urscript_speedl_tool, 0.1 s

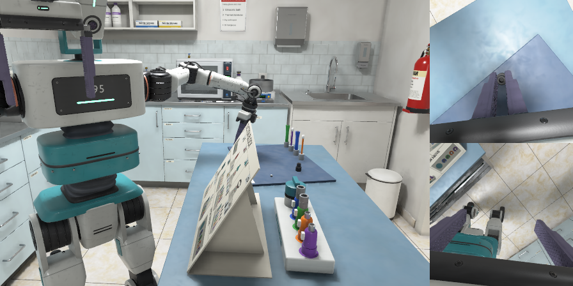R -310 90 593, 0 100 0, -79 0 -62, 128. L 109 429 1378, -25 96 11, 40 0 92, 15. Base. Camera 495, 0 30 95, 100 -1 0

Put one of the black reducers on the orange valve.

speedl(in_tool([0.000, 0.000, 0.000, 0.00, 0.00, 0.00]), a=5) # right
rq_move(0) # right
speedl(in_tool([0.005, 0.000, -0.014, 0.00, 0.00, 0.00]), a=5) # left
rq_move(254) # left
set_base([0.000, 0.000, 0.00])
